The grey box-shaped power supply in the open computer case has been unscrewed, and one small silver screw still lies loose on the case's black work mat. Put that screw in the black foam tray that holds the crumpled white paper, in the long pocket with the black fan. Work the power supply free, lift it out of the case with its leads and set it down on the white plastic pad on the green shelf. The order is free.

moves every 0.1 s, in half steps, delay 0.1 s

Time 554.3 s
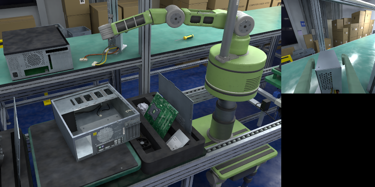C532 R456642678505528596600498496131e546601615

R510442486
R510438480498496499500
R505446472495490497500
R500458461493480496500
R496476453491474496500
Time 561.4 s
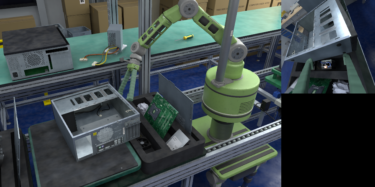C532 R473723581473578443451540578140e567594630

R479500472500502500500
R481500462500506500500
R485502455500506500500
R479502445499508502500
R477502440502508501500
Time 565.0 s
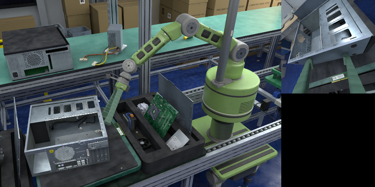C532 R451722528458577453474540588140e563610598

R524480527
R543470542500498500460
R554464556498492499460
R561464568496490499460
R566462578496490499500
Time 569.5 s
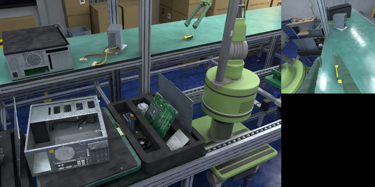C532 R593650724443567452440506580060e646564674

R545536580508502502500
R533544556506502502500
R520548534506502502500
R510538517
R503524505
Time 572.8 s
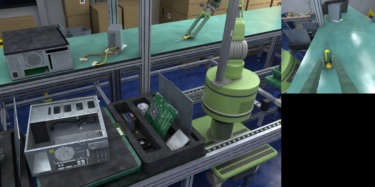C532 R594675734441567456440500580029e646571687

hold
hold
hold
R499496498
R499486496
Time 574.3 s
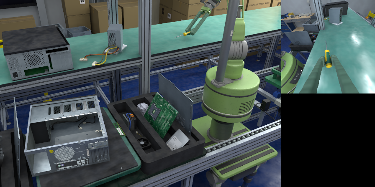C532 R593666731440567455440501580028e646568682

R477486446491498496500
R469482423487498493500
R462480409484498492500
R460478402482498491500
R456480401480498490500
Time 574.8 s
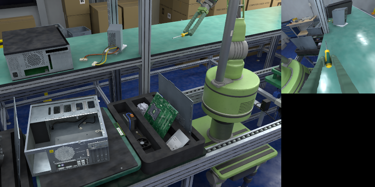C532 R584662711446565447440514579028e642563670

R456482399480498490500
R456486399482498491500
R456488399484498490500
R456490399484498490500
R456492399482498489500
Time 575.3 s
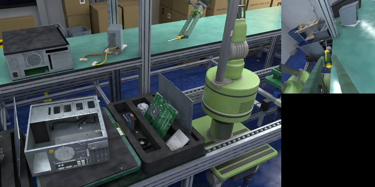C532 R572658683454562436441532574028e639559657

R457496397482498489500
R456498399484498490500
R456500399487498488500
R456502399487498488500
R457504397484500490500
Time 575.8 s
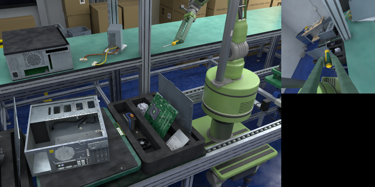C532 R561658655463558428445549567028e637557648

R456506399484500490500
R456506399487498488500
R454508399487498488500
R456512399487500488500
R458514400487500488500
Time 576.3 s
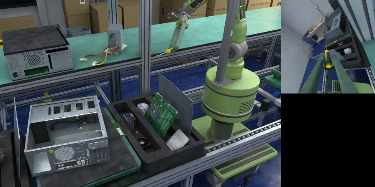C532 R549660627471553420450563560028e633558645

R458516400487500488500
R458520400487500486500
R460522400489500487500
R460524400490500485500
R462528401490498485500
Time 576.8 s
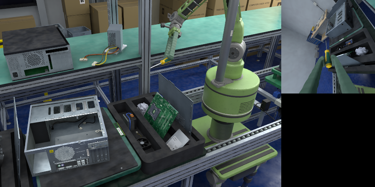C532 R539666600480548415459575552028e621560643

R462532403491498485500
R464534403491498485500
R464536401491498485500
R464540403491498485500
R463544405494496484500
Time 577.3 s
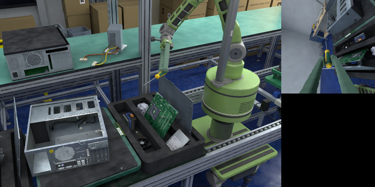C532 R530675573490544411469584545028e602567638

R465544406494496484500
R465546406493496486500
R465550406493496486500
R464552408493496486500
R462554409493496486500
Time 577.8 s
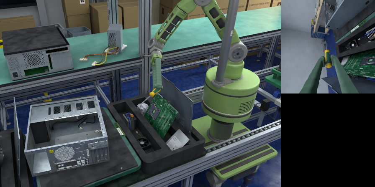C532 R521688547503541409480590539028e581580627

R462554411493496486500
R459556413493496486500
R459558414493494488500
R458560416493494488500
R456560416493496488500
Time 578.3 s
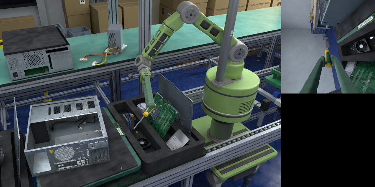C532 R511703523515535407490594534028e563603614

R456562416493496488500
R457564420493496488500
R458562425493496488500
R461560428493496488500
R466554435495498488500
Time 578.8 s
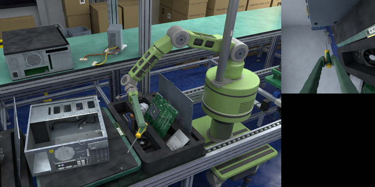C532 R501719502526528408500596529028e551636601

R472546443494500490500
R480532459495502495500
R488520476
R494510490
hold
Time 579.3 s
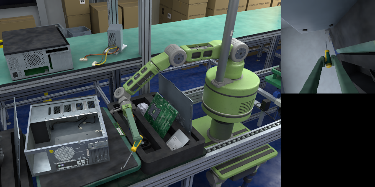C532 R497726492528524407505596526028e550654597

hold
R498500501
hold
hold
hold
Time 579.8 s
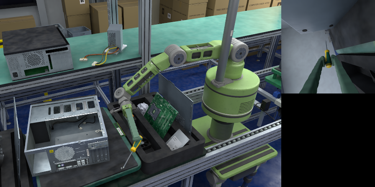C532 R496727492528524407505596526028e550654597

R505500497500504500500
R509500496502508501500
R514500493503510503500
R516504494504510507500
R510514501507506512500
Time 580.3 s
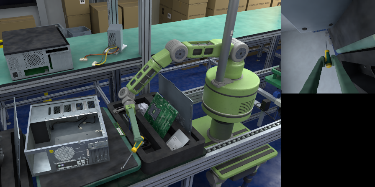C532 R499727491520526405504596527028e552643595

R502522509508500517500
R493528513509496521500
R490530514508494523500
R493522511506494518500
R494516509503498511500
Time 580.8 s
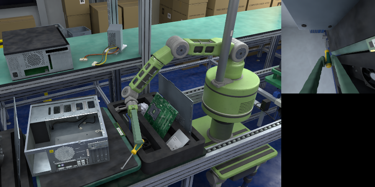C532 R498734494517535408486593533028e552641596

R497508503502500507500
R499502502
hold
hold
hold
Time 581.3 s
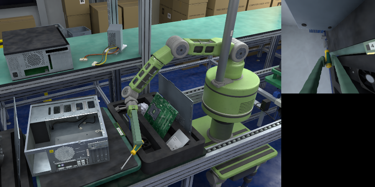C532 R497735494516536408483593534028e552641596

hold
hold
hold
R497502503
R494502507500502500500
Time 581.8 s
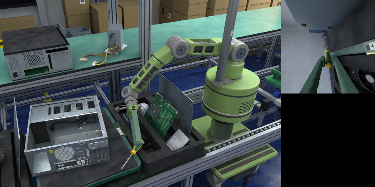C532 R497735495516536408483593534028e552641596

R494504509
R494502507500502500500
R492502506499504502500
R494502509501504504500
R495500511503504505500
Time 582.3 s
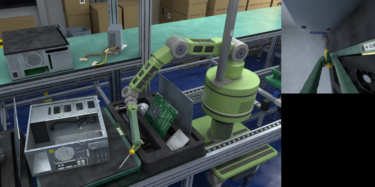C532 R495736496513536408483593534028e552640597

R495502511505506505500
R496502509504506507500
R497502510504506507500
R497502510504506507500
R498502508505504505500
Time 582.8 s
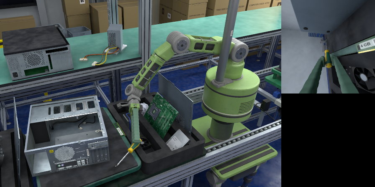C532 R494736499505540408480590538028e553633598

R498502506503502503500
hold
hold
R499500502
hold
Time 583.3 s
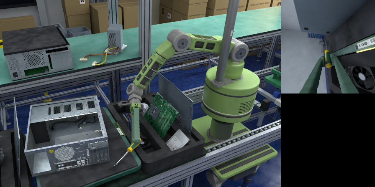C532 R494736500503541409479589540028e554632598

hold
R498494501503498505500
R495490503505492512500
R490488506510484517500
R481490509513480522500
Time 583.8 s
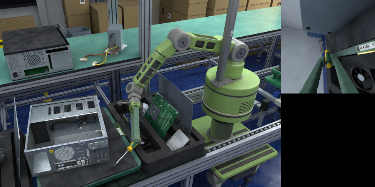C532 R493735500505545411470586542028e554630598

R476494512514478526500
R474498514511478528500
R472500513509478527500
R470500511509478527500
R470500511511478530500
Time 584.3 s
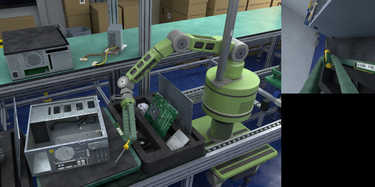C532 R486734504511557418441570540028e553634598

R471498509508478531500
R471500507508478531500
R471502507507478529500
R470502504507478529500
R469502506506478531500
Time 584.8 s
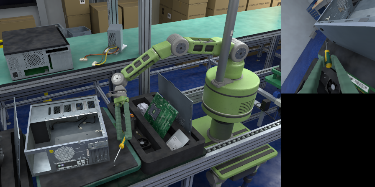C532 R478734506511566426417547529028e552640597

R470502504504478530500
R470502502504478530500
R471506501503478528500
R473508499502482525500
R481512501501486521500
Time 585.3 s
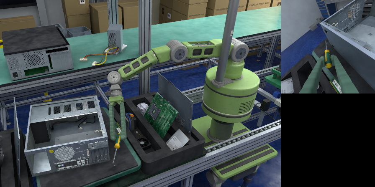C532 R470736506508571430403522512028e551649596

R487512501502490515500
hold
R498502499
hold
hold
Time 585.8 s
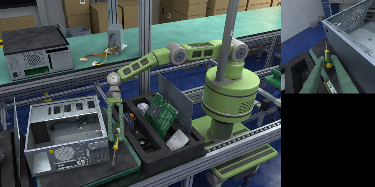C532 R468737507506572431401515507028e550651596

hold
R502500499
R507500498501498498500
R511500499501498496500
R516502500499498496500
R518500503499498496500
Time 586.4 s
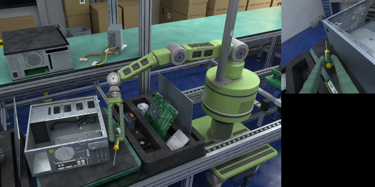C532 R470738506508572431402517507028e551651596

R519500505500496494500
R520498503502496494500
R520500503501496496500
R520498503499496496500
R521500506500496494500
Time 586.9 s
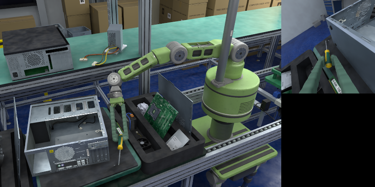C532 R475737507513572432402521504028e551649596

R519500505500496494500
R520500503501494496500
R516502502501496496500
R510500503
R506500502
